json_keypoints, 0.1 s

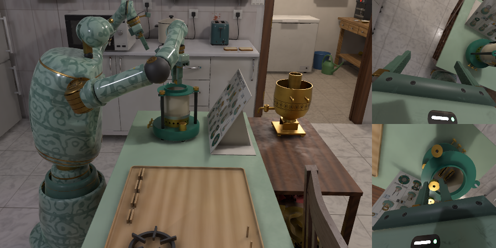R 511 -86 273, 0 -1 -100, -50 86 -1, 25. L 415 342 346, 42 0 -91, -1 -100 0, 110. Base. Camera 272 -1500 705, 18 90 -41, 98 -19 1
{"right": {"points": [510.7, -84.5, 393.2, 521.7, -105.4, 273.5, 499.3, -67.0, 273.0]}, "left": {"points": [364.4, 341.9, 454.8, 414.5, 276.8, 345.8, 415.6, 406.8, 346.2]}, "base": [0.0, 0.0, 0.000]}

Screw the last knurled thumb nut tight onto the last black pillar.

{"right": {"points": [501.5, -33.5, 411.7, 508.1, -41.9, 291.7, 495.4, -26.4, 291.6]}, "left": {"points": [364.2, 342.0, 454.9, 414.2, 276.7, 346.0, 415.5, 406.7, 346.3]}, "base": [0.1, 0.2, 0.000]}
